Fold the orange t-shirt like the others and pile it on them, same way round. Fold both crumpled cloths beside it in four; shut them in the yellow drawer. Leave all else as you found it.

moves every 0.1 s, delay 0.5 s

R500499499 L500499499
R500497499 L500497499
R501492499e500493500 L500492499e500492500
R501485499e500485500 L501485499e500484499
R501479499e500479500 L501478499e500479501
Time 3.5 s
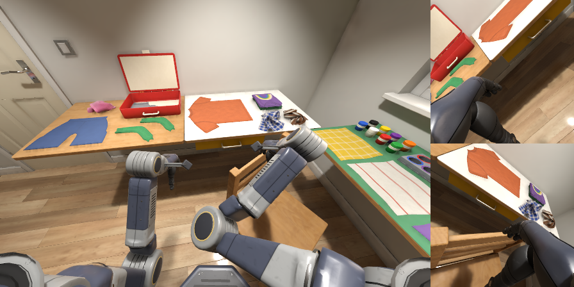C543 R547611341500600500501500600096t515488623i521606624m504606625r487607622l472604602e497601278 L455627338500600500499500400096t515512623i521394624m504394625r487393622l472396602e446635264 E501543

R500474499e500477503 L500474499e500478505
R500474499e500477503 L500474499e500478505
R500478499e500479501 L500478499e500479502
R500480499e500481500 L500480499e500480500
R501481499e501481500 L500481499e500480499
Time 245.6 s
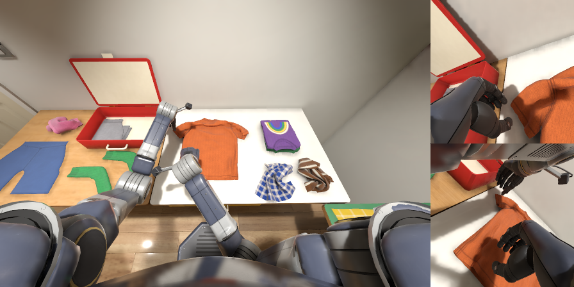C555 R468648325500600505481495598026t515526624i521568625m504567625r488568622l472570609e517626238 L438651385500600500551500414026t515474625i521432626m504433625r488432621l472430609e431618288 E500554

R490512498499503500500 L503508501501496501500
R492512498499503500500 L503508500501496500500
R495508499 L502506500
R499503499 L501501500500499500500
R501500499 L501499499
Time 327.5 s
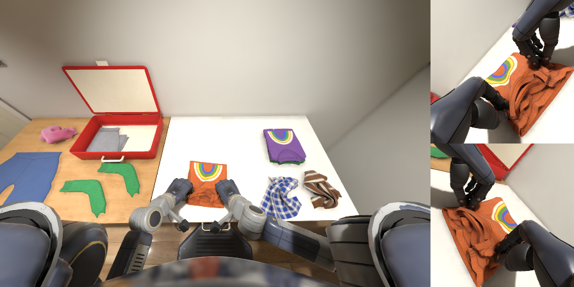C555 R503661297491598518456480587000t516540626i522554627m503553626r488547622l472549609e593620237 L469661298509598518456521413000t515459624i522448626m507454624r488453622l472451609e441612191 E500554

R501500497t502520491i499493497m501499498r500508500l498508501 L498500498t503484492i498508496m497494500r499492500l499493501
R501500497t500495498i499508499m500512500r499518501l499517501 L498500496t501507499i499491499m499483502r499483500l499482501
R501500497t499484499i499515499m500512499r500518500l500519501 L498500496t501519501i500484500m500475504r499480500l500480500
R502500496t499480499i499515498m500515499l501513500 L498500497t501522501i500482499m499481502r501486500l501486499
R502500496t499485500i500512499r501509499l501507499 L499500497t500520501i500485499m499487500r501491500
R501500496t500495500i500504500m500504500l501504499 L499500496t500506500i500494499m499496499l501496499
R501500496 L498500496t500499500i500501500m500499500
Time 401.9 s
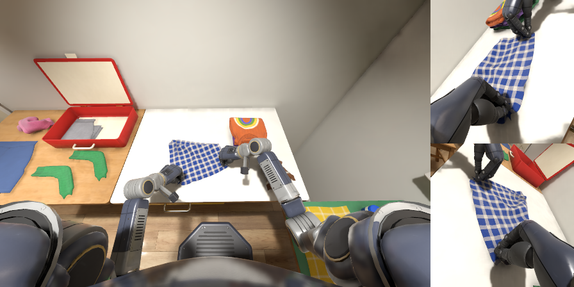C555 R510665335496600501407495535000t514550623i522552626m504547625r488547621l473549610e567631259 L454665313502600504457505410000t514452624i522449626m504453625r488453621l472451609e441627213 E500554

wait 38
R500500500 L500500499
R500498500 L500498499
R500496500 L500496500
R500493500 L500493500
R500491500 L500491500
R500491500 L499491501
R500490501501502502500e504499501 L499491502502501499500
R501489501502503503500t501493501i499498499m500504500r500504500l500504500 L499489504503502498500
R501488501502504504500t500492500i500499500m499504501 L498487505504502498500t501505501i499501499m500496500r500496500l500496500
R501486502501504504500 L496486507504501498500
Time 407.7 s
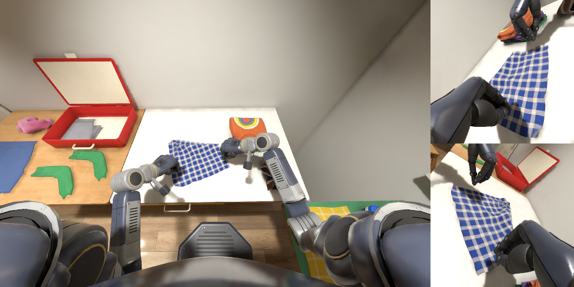C555 R510652337488599505411486543000t515545622i523552626m503549625r488551621l473552610e568630259 L452652319506599512454514412000t515452623i522447626m504452624r488449621l472447609e443630219 E500554

R496504497500498498500t500475501i501524501m500520501r500521500l499521500 L505503495498498501500t500526500i500481500m500481500r500479500l500480500
R496504497499498498500t500482500i500520500m501512499r501514499l501517499 L505504496t500518500i499485499m501487499r501486499l501486500
R497504498499498498500i499513498m502508498r500508499 L505504496499499501500i499493498m501491499r500491499l501491499
R498504498499498498500i499505498l501504499 L505505496498499501500i499496499l501495499
R498504498r500502500 L504504497498498501500
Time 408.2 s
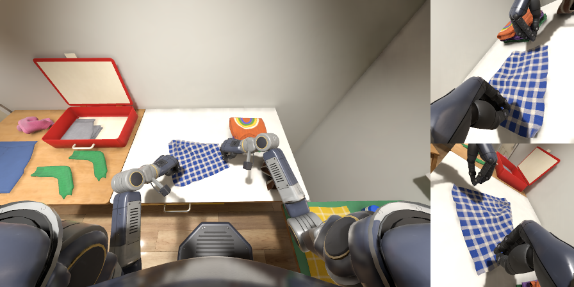C555 R510653337488599505410487542000t514542623i523552626m503552625r487553622l472554610e568630259 L452653318506599512454513412000t514457623i522446626m503448626r487446622l472445609e443630218 E500554

R498505498499498499500t501500501i499499499m500501500 L503505497498498501500m500499500
R498505498499498498500t501501501i499499499 L503505498498499501500t501499501i499501500m501501500
R498505499500498498500 L502505498498499500500
R499505499500498498500 L501505499498498501500
R499505499 L501505499
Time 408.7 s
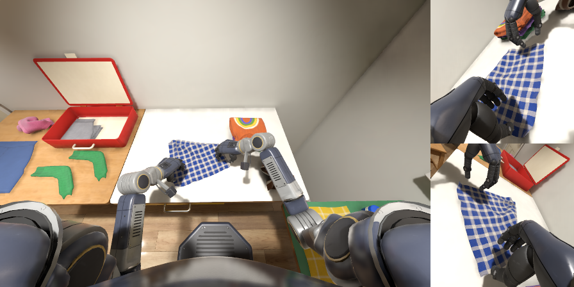C555 R508655336492600503408491539043t514518623i522576627m504574626r487575621l472576609e569630261 L455655316504600509456509410042t514482624i522425626m503425626r488425621l472424609e442629216 E500554

R500505499 L501505499
R500505499 L500506498
R500506499 L500506499
R500506499 L500506499
R500506500 L500506499
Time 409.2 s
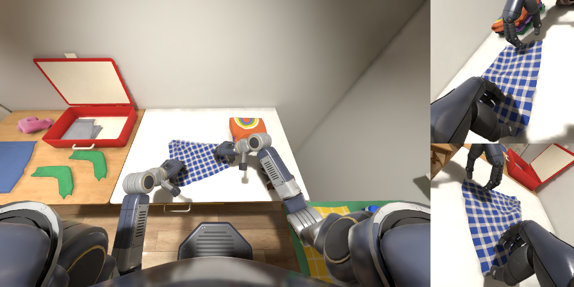C555 R507658335495600502407494536042t515518624i521575625m504575626r488575621l472577609e569629262 L456658315502600505459505409041t515482625i521425626m504425626r487425621l473422609e441629216 E500554

R500506500 L500506499
R500506499 L500506500
R500506498 L500506500
R500506499 L500506499
R500505499 L500505499
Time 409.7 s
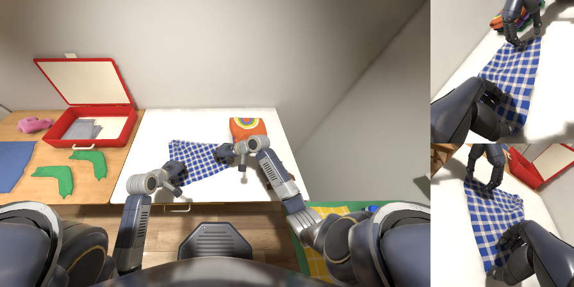C555 R507661335495600502407495536042t515518624i521575625m504575626r488575621l472577609e568630262 L456661315502600504460505409041t515481625i521425626m504425626r487425621l473422609e441629215 E500554

hold
hold
R500503500
hold
Rt500504500i500495500m500494500r500495500l500494500 Lt500495500i500507500m500506500r500505500l500506500
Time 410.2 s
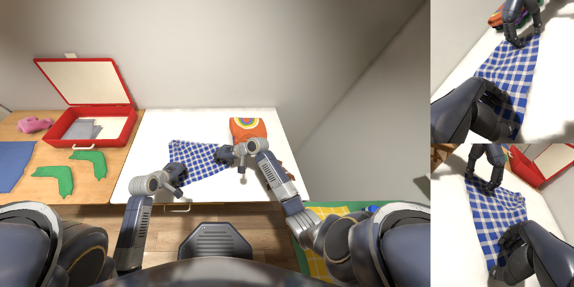C555 R507665335495600502407495536042t515518624i521575625m504575626r488575621l472577609e568630260 L456665315502600504460505409041t515482625i521425626m504425626r487425621l473422609e441628215 E500554

R498503500 L500503501
R497503501i500495500m500494500r500495500l500494500 L501503502t500494500i500507500m500506500
R496503501t500504500i500495500m500494500r500495500l500495500 L501504503t500494500i500507500m500506500r500505500l500505500
R496504501t500504500i500495500m500494500r500495500l500495500 L501504503501500499500t501494500i500507500m500506500r500505500l500505500
R496504501t500501500i500495500m500494500r500495500l500495500 L501504503t501494500i500507500m500506500l500505500
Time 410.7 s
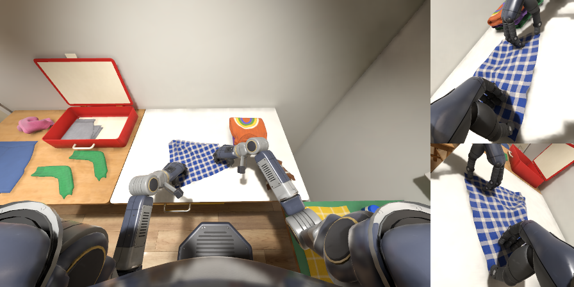C555 R507665336496600502407495536042t515519624i521575625m504575626r488575621l472577609e568630261 L456665316501600504460504409041t515481625i521425626m504425626r487425621l473422609e441628215 E500554

R496504501500499502500t501500500i500495500m500494500r500495500l500495500 L501504503501500499500t501493500i500507500m500506500r500505500l500505500
R496504501i500495500m500494500r500495500l500495500 L502504503502500499500t501493499i500507499m500506499r500504500l500504500
R496504501501500502500i500495500m500494500r500495500l500495500 L502504503t501493499i500507499m500506499r500505500l500505500
R496504501501500503500t500502500i500495500m500494500r500495500l500495500 L501504503502500499500t501493500i500507500m500505500r500505500l500504500
R496505500i500495500m500494500r500495500l500495500 L501504503t501495500m500504500r500505500l500504500
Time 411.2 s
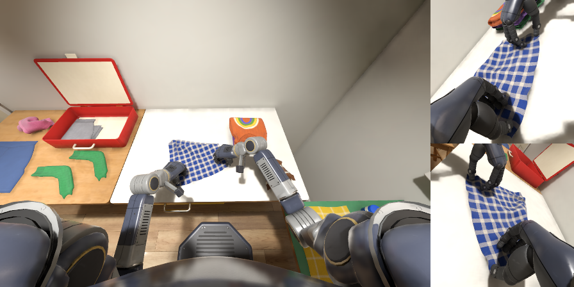C555 R506665337496600502407495536031t515520624i521566625m504565626r488567621l472568609e568630263 L457665317502600505460505409025t514477625i521437626m504436626r487433621l473432609e441629217 E500554

R496505500501500503500i500495500m500494499r500495500l500495500 L501504502502500499500t501496500i500506499m500504500r500505500l500504500
R496505501501500504500i500495500m500494499r500495500l500495500 L502504502502500498500t501494500i500506498m500505500r500505500l500504500
R496506501i500495500m500494500r500495500l500495500 L501504503502500498500m500505500r500505500l500504500
R496506500500500503500i500494500m500495500r500495500l500495500 L501504502502500499500t501495500m500505500r500505500l500505500
Ri500494499r500495500l500495500 Lt501494500m500505500r500505500l500505500
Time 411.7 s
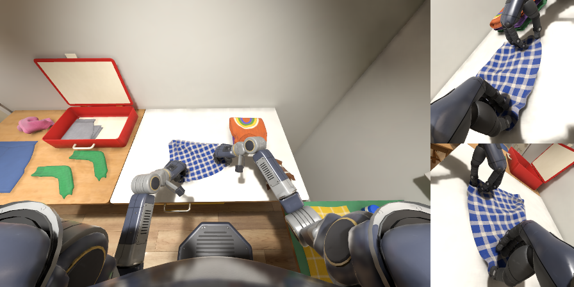C555 R504665337493600503407493535026t515517624i521559625m504556626r488559622l472560609e568630263 L458665319503600508460508409008t514469624i521447626m504444625r487440621l473439609e441629217 E500554

Ri500494499r500495500l500495500 Lt501493498m500501499r500506500l500507500
Rt502520497i499493497m501496498r500496500 Lt503479492i499510496m500505497
Rt503534492i498488494m501493496 Lt505467484i498518492m501508495
Rt505544484i498483491m501490494 Lt506465480i498521489m501510494
Rt505535486i499485492 Lm501508495
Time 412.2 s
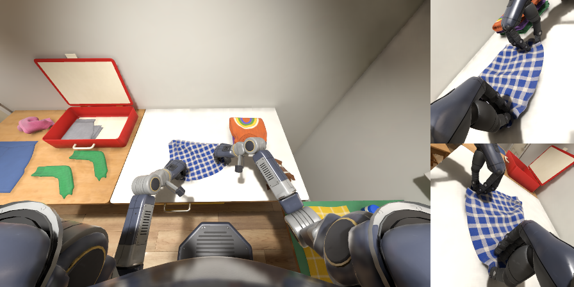C554 R503664338490599504407489536019t514516624i521552626m504547625r488552622l472553609e567630263 L458665321505599511460512409000t514464625i521452625m504450626r487448622l472445609e441629216 E500554

Rt505534486
Lt506470483i497521489
Rt504532485i498482490
hold
Rt504532486 L500502499
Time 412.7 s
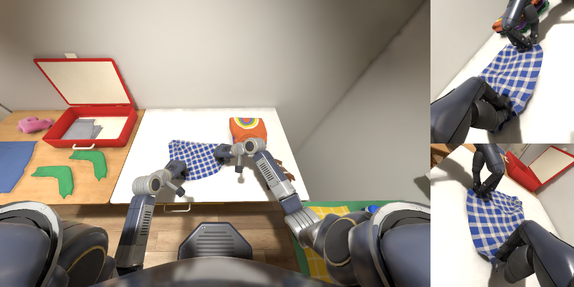C555 R503665338489599504407489536000t515530623i519544623m505544624r488547622l472549609e567630262 L458665320505599511460512409000t513456623i521452625m504453624r487453622l472451609e441629216 E500554

Rt504531486
hold
hold
hold
hold
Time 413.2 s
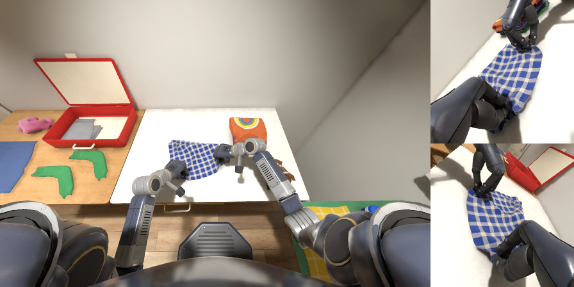C555 R503665338489599504407488535000t516535622i521547625m505547625r488547622l472548609e567630262 L458665320505599512460512409000t514454622i522451625m505453624r487453622l472451609e441629216 E500554

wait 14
L500500498i496521490
L499499497499501500500t504482490i498512494m500501498r499494501l498495501
L499499496498500501500t502505500i500494500m499490501r500486501l497484502
L499499497t500526503i500477502m499477503r499476502l500474500
L499499497499500500500t500530504i498477501m499474503r500477500
L498499497t500523502i499484500m500483500r501486499l502488499
L498501496498500501500t500515500i498491498m500492498r501493498l501494499
L498502496t500511500
L498501496499500501500t499510500i499497500m500498500
